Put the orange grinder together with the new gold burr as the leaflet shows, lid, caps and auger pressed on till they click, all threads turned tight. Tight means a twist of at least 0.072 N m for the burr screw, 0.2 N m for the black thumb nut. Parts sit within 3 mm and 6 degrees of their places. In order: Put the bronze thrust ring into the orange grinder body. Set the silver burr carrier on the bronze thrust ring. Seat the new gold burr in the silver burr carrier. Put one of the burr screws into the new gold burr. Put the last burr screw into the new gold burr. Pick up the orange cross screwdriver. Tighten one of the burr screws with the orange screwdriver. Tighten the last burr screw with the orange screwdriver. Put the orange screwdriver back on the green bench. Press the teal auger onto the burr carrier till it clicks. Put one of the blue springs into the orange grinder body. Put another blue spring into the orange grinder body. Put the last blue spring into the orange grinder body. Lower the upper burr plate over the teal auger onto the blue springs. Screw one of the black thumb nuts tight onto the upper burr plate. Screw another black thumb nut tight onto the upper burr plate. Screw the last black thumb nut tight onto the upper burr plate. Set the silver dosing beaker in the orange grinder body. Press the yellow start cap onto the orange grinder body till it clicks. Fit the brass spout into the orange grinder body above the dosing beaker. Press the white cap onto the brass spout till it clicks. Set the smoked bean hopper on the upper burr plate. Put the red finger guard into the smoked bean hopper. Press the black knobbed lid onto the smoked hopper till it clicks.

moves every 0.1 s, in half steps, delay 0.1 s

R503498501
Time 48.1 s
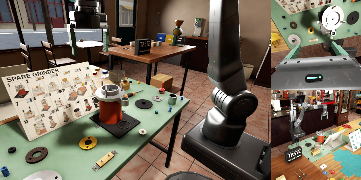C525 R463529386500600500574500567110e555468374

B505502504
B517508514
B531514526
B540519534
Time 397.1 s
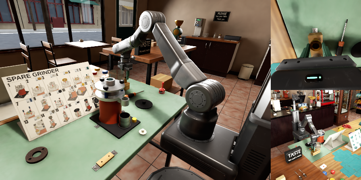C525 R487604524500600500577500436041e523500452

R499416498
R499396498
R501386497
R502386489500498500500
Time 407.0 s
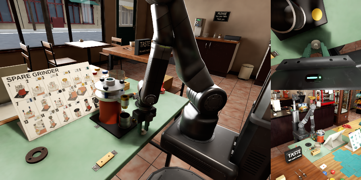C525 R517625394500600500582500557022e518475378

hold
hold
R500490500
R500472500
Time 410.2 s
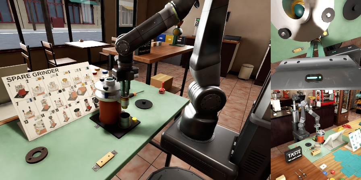C525 R493580405500600500582500557012e558459385

R500508500
R500512500
R500516500
R501518502
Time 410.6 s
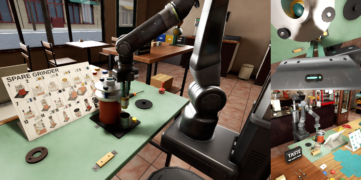C525 R493581405500600500582500557012e558459385

hold
hold
R500512500
R500506500
hold
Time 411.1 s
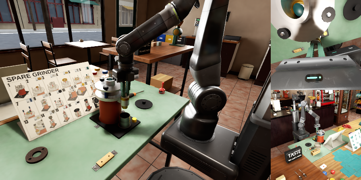C525 R493581405500600500582500557012e558459385

hold
R501504502500500500510
hold
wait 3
R500502500
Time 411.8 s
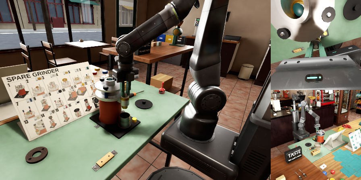C525 R493581405500600500582500557022e558459385

R500498500
R500484500
R501464502
R498442511500498500500
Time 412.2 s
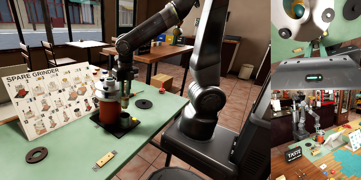C525 R493579405500600500582500557022e559459385

R492430529500496500500
R480438561500494500500
R470456590500494500500
R463474608500492500500
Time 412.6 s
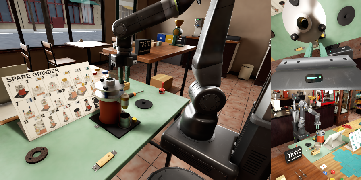C525 R490565415499600500580501560022e564458386

R464486614502490499500
R464496614502490499500
R464502614500490500500
R464508614500490500500
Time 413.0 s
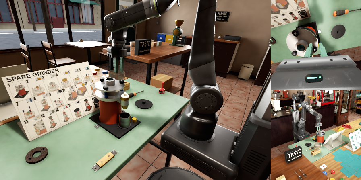C525 R482562440500600499575501566022e552461393

R463510612502490499500
R463514612503490501500
R463518612503490501500
R465522611502492499500
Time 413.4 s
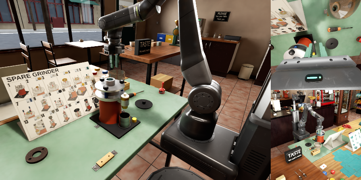C525 R473565465500600499570501571022e538467406

R464528610502492499500
R466534603501492502500
R471536592501492502500
R478536568
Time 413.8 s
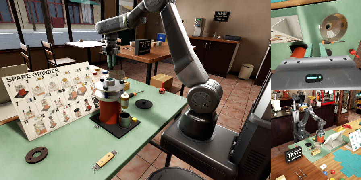C525 R465571488500600499566501575022e525479422

R487534539503498501500
R495520515503498501500
R499504503
hold
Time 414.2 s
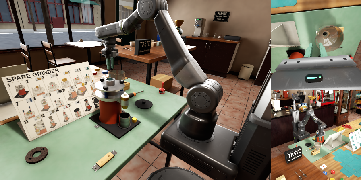C525 R463577496500600500564500577022e520486430

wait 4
R503498497
hold
R501498497
hold
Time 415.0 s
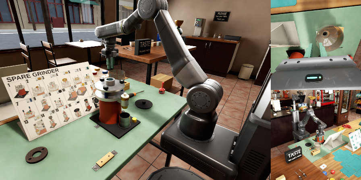C525 R463577496500600500564500577022e520486430

hold
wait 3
R502522499
R503546501
R503554501
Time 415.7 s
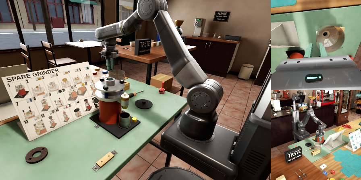C525 R463581496500600500564500577022e519486430

R502550499
R501544497
R501536497
R502518499
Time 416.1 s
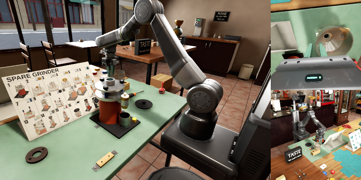C525 R463592496500600500564500577022e516490433

R502504499
hold
hold
R502500499500500500478
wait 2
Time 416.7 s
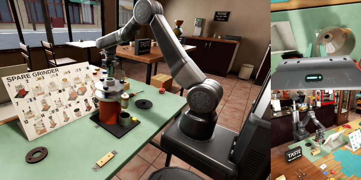C525 R463593496500600500564500577022e516491433

R501498497
hold
hold
R500488500
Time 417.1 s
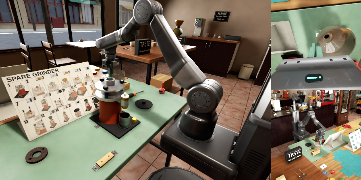C525 R463593496500600500564500577003e516491433

R500472500
R502456495
R502446489
R501440470
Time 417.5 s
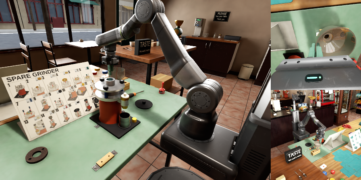C525 R463587495500600500564500577003e517489432

R500432444
R502426425
R502428414
R504432409
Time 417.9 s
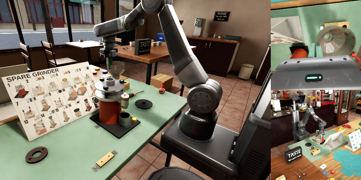C525 R463570480499600500564500577003e525477419

R503434405
R503436405
R502438403
R502438403
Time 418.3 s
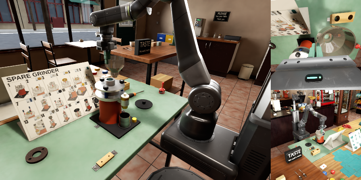C525 R463558462500600500564500577003e531471409

R503440401
R503444401
R503446399
R502448397
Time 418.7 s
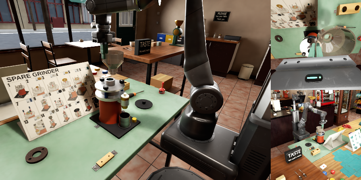C525 R464546440500600500564500577003e541464397

R502452397
R503462401
R504478407
R502498431
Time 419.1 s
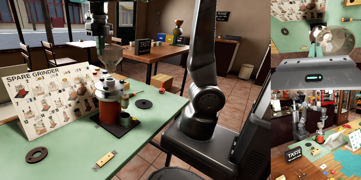C525 R464536418500600500564500577003e549461389

R501522468
R500528494
hold
R502502499
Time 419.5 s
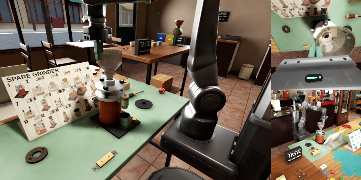C525 R464540411500600500564500577003e551461387

R502498499
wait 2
R503498501
R503498503
hold
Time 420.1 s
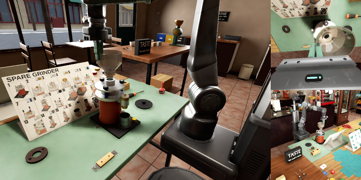C525 R464540411500600500564500577003e551461387

hold
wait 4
R503504501
R502510499
R502512499
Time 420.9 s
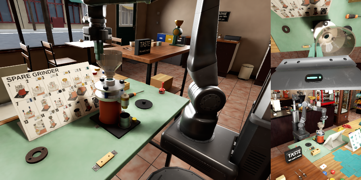C525 R464541411500600500564500577003e551461387

R502512499
R504514500
R504516500
R503514501
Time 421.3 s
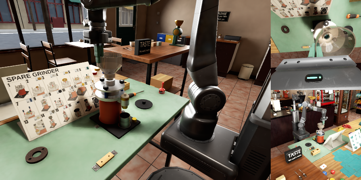C525 R464544411500600500564500577003e550461387

R503510501
R502504499
hold
hold
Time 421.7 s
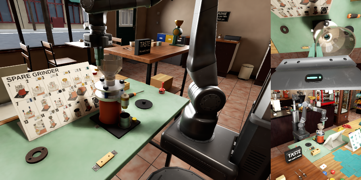C525 R464547411500600500564500577003e549461387

hold
R503500501500500500532
hold
hold
hold
